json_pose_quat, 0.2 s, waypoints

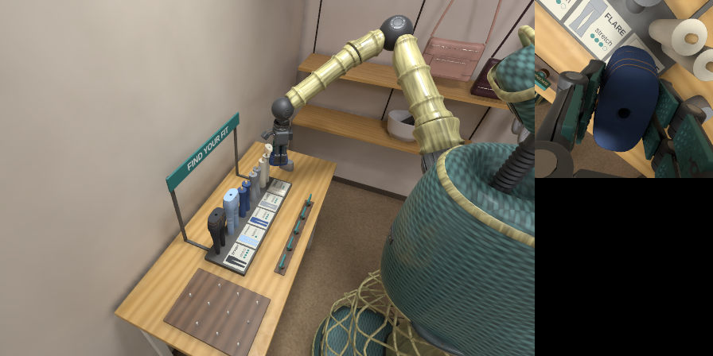R 644 -350 235, 0 0 -100, 43 -90 0, 45. Camera 413 579 963, 21 -71 -67, -95 -32 4
{"arm": {"position": [0.644, -0.350, 0.235], "rotation": [0.002, 0.976, 0.219, -0.002], "gripper": 0.045}}

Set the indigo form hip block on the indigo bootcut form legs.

{"arm": {"position": [0.666, -0.308, 0.241], "rotation": [0.002, 0.931, 0.365, 0.003], "gripper": 0.025}}
